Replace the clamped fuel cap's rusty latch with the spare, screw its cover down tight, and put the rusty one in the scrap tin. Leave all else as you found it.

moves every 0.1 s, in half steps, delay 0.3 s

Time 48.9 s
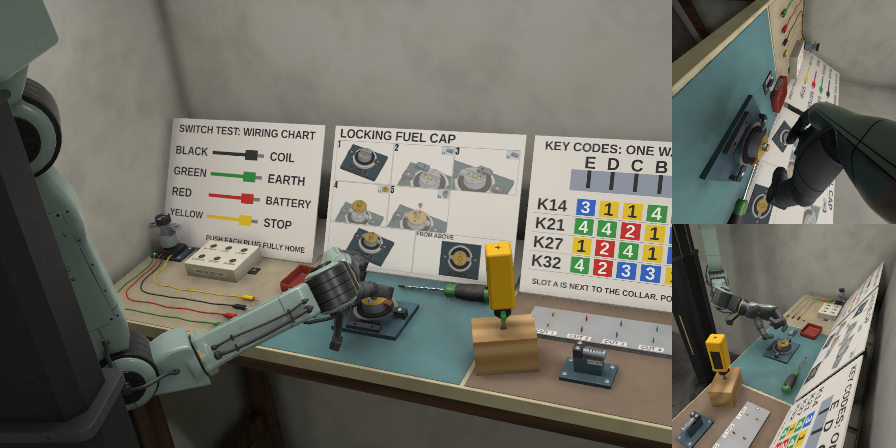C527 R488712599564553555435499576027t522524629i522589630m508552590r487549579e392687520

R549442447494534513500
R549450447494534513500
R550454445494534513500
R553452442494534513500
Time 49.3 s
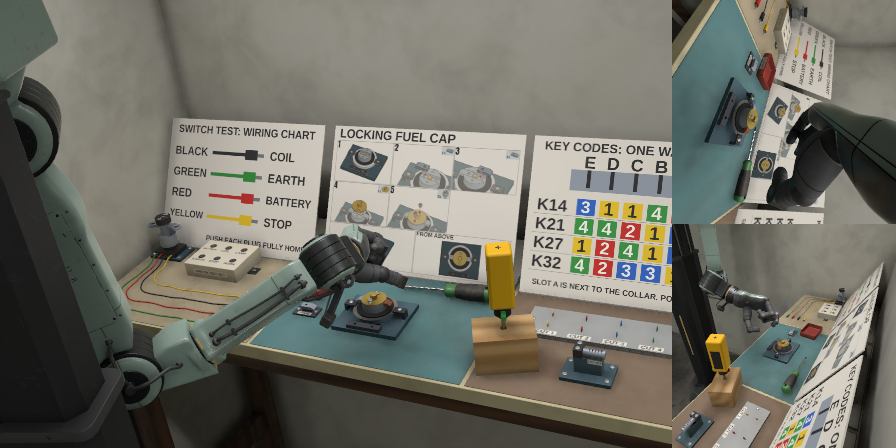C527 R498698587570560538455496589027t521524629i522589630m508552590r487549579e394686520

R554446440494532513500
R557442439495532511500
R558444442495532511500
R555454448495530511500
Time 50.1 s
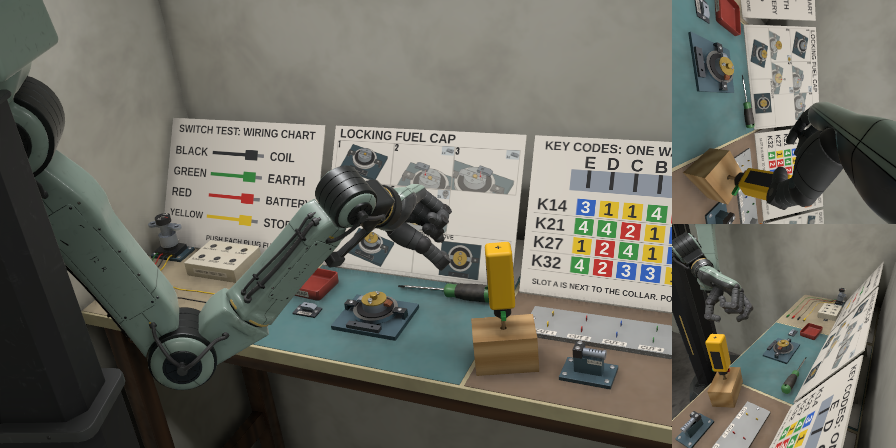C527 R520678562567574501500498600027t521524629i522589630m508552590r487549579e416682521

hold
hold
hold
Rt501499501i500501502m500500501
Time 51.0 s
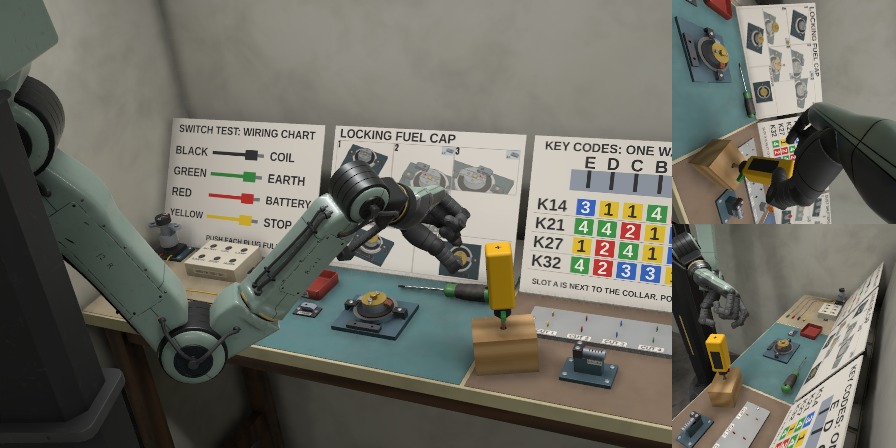C527 R526679559563577493510500599031t522522632i522592635m508552594r487548581e420680522

Rt497494499i503505499m500526502r501543506
Rt498497499m500514499r502518498
Rr501510498
Rr500506499
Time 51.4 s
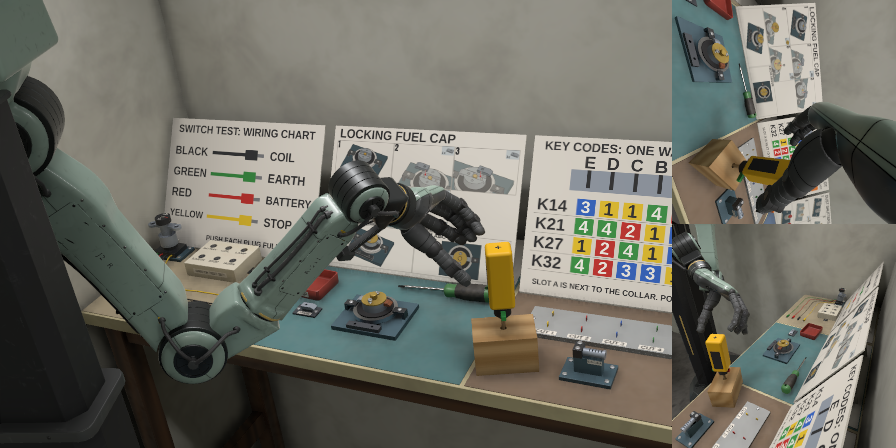C527 R526679559563577493510500599108t522490648i526622650m505612651r482607648e420680522

hold
hold
hold
hold
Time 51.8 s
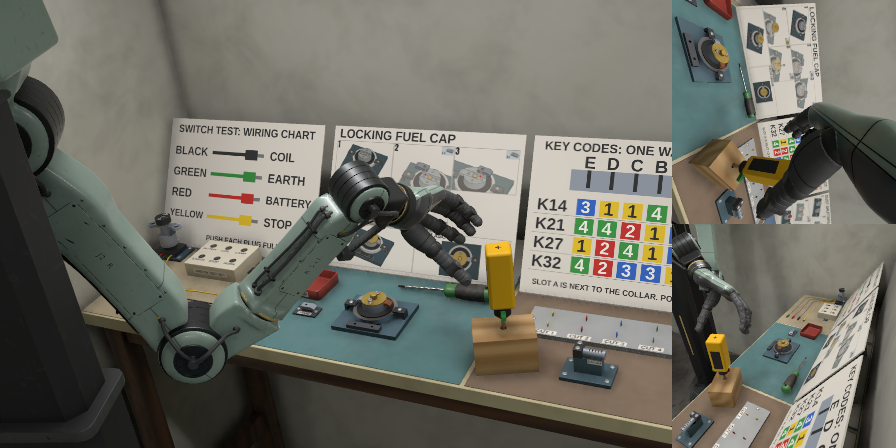C527 R526679559563577493510500599115t520487647i528625649m505626650r484626645e420680522

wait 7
R514518497t500507501i500495501m500498500r500497500
R528538495501498498500t500510501i500492501m500494500r500494500
R537546494t500512501i500490501m500491500r500491500
R539546495t500511500i500490500m500490500r500490500
R535542495t500511500i500490500m500490500r500490500
R528532497t500510500i500490500m500489500r500490500
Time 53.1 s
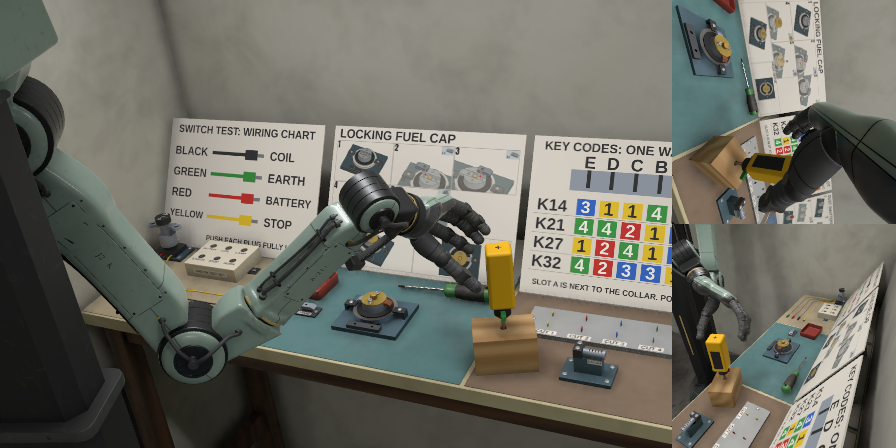C527 R530685558564577494510500600105t520496649i527618650m505622650r484621645e421680522

R515516500t500510500i500490500m500489500r500489500
R503504499t500506500i500489500m500489500r500489500
R498500499i500496500m500489500r500489500
Rt500503500i500496500m500495500r500495500
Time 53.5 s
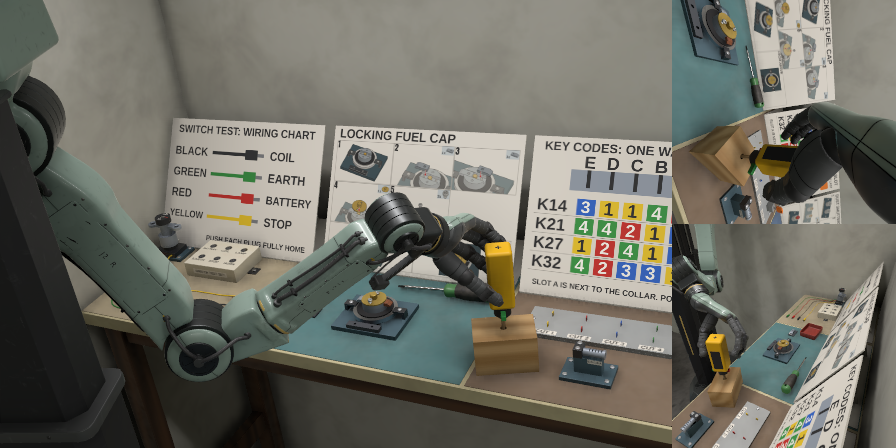C527 R538693558564577494509500600078t520509649i527605650m505608650r484608645e423679521

Rt500503500i500497500m500496500r500496500
Rt500499500i500500499m501500500
Rt500508499i500496499m500496499r500499500
Rt500501500i500497500m500498500r500499500
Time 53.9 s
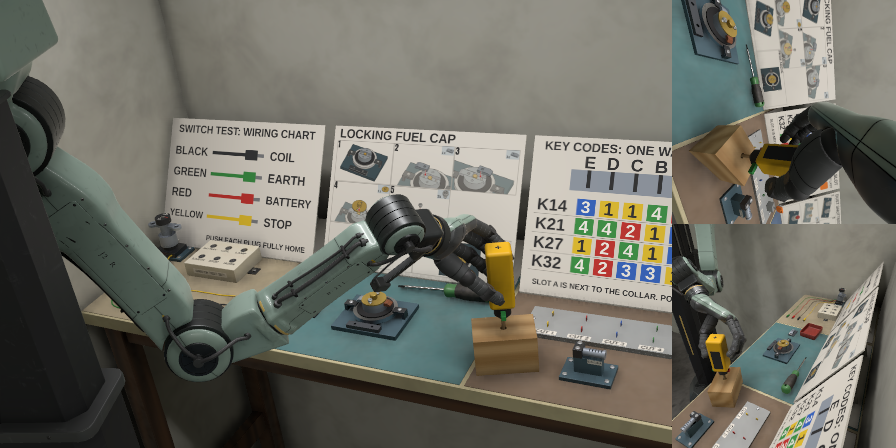C527 R538693558564577494509500600063t520515649i527597650m505597650r484597645e423679521

Rt500504500i500494500m500495500r500495500
Rt500505500i500493500m500493500r500492500
Rt500509500i500490500m500490500r500490500
Rt500511500i500489500m500490500r500489500
Rt499510500i500490500m500490500r500490500
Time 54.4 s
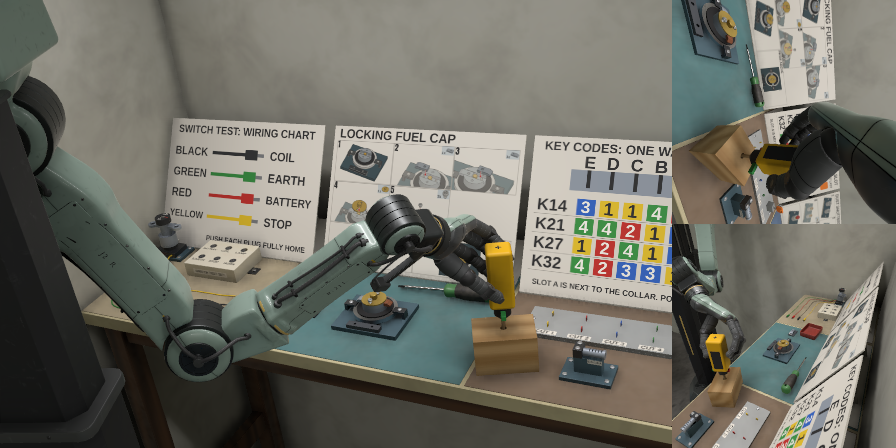C527 R538693558564577494509500600055t520518649i527592650m505593650r484594645e423679521

Rt500501500i500499500m500501500r500499500
Rt501515497i500493498m500499499r500498499
Rt502529492i500486496m500495498r500496499
Rt503535489i499481494m500491497
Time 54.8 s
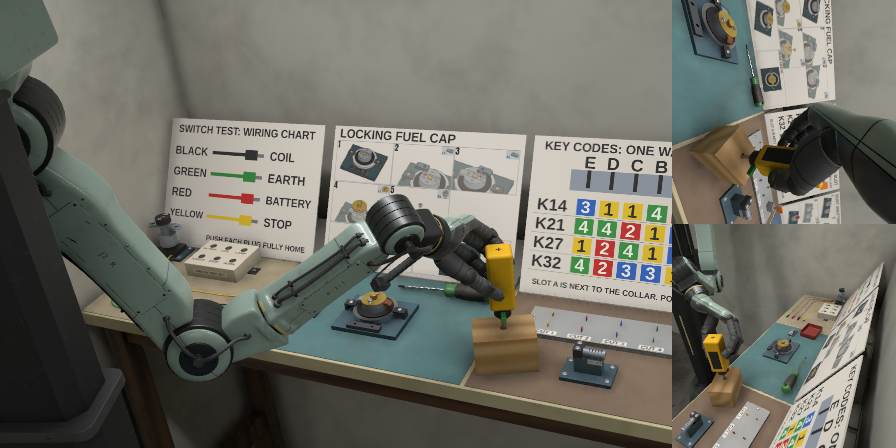C527 R537693558564577494509500600038t520525649i527582650m505583650r484582646e423679521

Rr500495499
Rt502535489i499478494m501489497
Rr501494498
hold
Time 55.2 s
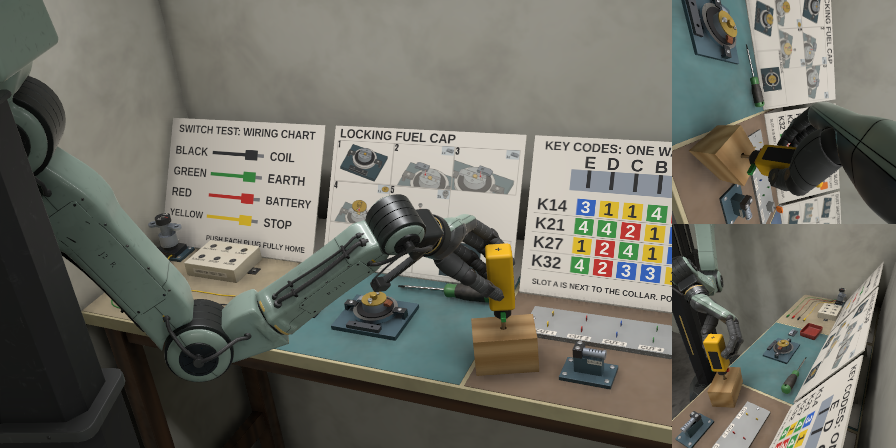C527 R538693557564577494509500600036t521528649i527583650m505583650r484582646e423679521

Ri500478493
R500496500
R500476500r500496499
R502450501
R500422500
R494408504
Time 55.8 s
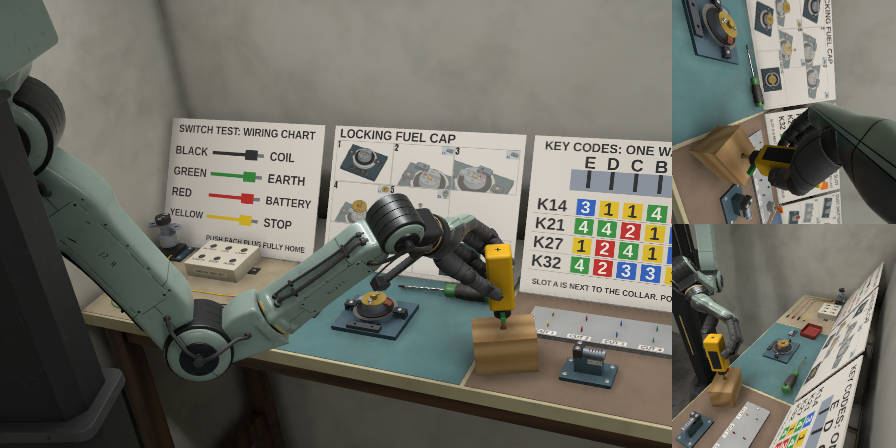C527 R537693557564577494509500600036t521527649i527582650m505582650r484582645e423679521

R478414521500504500500
R460432542500506500500
R442456560500508500500
R431472570500512500500
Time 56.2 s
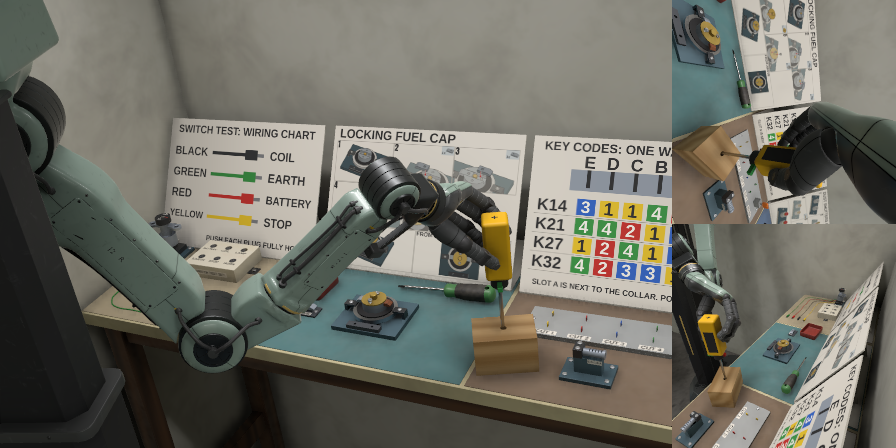C527 R537676558564577494510500600036t521527649i527582650m505582650r484582645e429676522

R427482573500512500500
R430486572498510499500t500536488
R431494570498510499500
R428502571500512500500
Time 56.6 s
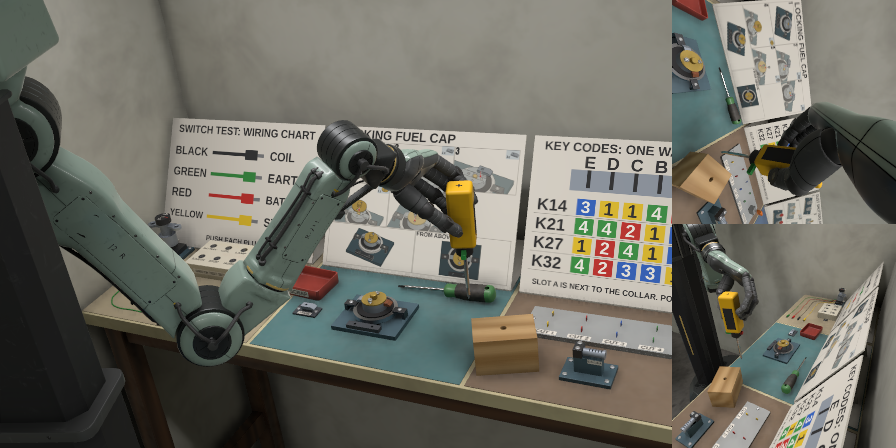C527 R524667571563577489517500598036t521527649i527582650m505582650r484582645e426677528

R428510571500512500500
R431516570500510500500
R431524570500510500500
R432530567500510500500
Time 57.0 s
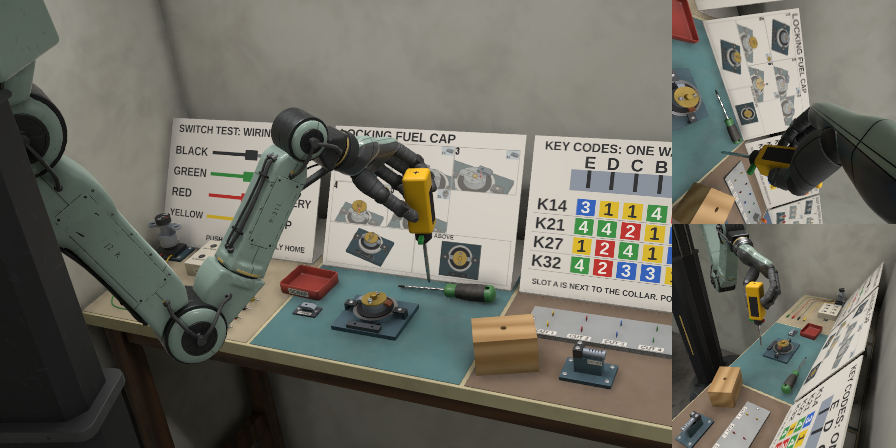C527 R508667587562576482526501596036t521527649i527582650m505582650r484582645e416680535

R436530564500508500500
R443530556500508500500
R462530538
R481526518502502501500
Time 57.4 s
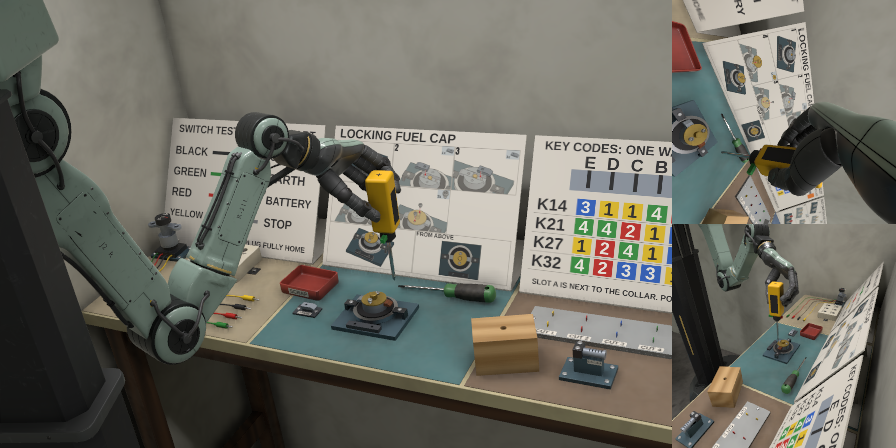C527 R494672600561576478533501594036t521527649i527582650m505582650r484582645e406682539

R493516506
hold
hold
hold
